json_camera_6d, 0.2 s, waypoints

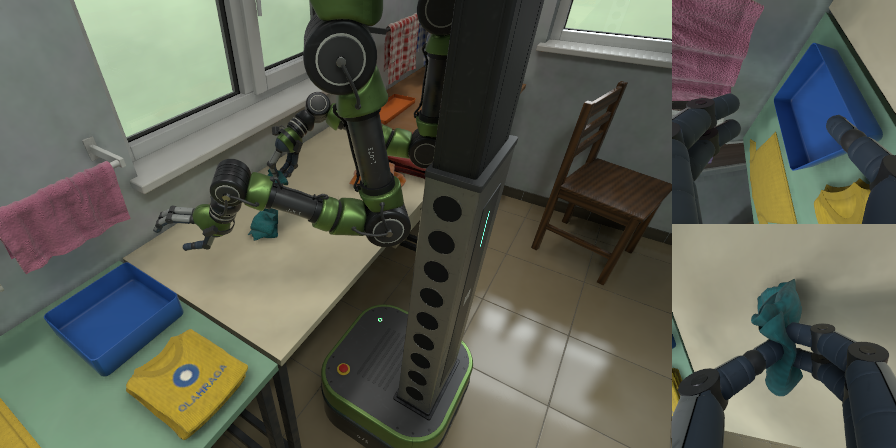R -178 -151 1246, -35 81 47, 63 -17 76, 1, tips 0 -8 142, 12 10 145, -12 10 144. L -380 28 953, -88 32 35, 47 60 65, 70, tips 0 44 146, 12 -44 147, -12 -43 147. Base. Camera 979, -3 -78 -62
{"right": {"position": [-0.178, -0.151, 1.246], "rotation": [-0.695, -0.560, 0.450, 0.626, -0.166, 0.762], "gripper": 0.001, "thumb": [0.000, -0.008, 0.142], "index": [0.012, 0.010, 0.145], "middle": [-0.012, 0.010, 0.144]}, "left": {"position": [-0.380, 0.028, 0.953], "rotation": [0.004, -0.736, 0.677, 0.470, 0.599, 0.648], "gripper": 0.070, "thumb": [0.000, 0.044, 0.146], "index": [0.012, -0.044, 0.147], "middle": [-0.012, -0.043, 0.147]}, "base": [0.000, 0.000, 0.000]}

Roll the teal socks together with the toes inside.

{"right": {"position": [-0.181, -0.185, 1.228], "rotation": [-0.680, -0.600, 0.423, 0.576, -0.080, 0.813], "gripper": 0.000, "thumb": [0.000, 0.009, 0.132], "index": [0.012, -0.005, 0.137], "middle": [-0.012, -0.004, 0.138]}, "left": {"position": [-0.380, 0.028, 0.953], "rotation": [0.004, -0.737, 0.676, 0.471, 0.598, 0.649], "gripper": 0.070, "thumb": [0.000, 0.044, 0.145], "index": [0.012, -0.044, 0.147], "middle": [-0.012, -0.044, 0.147]}, "base": [0.000, 0.000, 0.000]}
